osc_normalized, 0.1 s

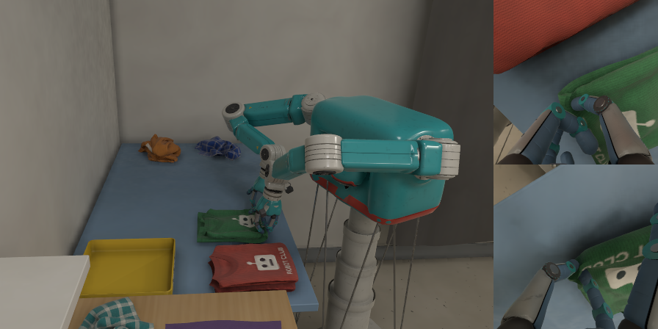R 287 -224 37, 16 -5 -99, 99 -1 16, 2, tips 0 -4 123, 98 0 106, 0 12 124, -98 0 106. L 352 -82 38, 16 -5 -99, 99 -1 16, 3, tips 0 2 119, -17 0 79, 0 -15 126, -99 0 106. Base. Camera 990 983 786, -43 -82 -38, -89 45 4

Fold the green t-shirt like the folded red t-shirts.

[0.010, -0.004, 0.052, 0.000, 0.000, 0.000, 1.00, 0.000, 0.000, 0.000, 0.000, 0.000, 0.000, 0.000, 0.000, 0.000, 0.000, 0.000, 0.000, 0.008, -0.007, 0.057, 0.006, 0.008, 0.000, 1.00, 0.000, 0.000, 0.000, 0.000, 0.000, 0.000, 0.000, 0.000, 0.000, 0.000, 0.000, 0.000, 0.000, 0.000, 0.000]
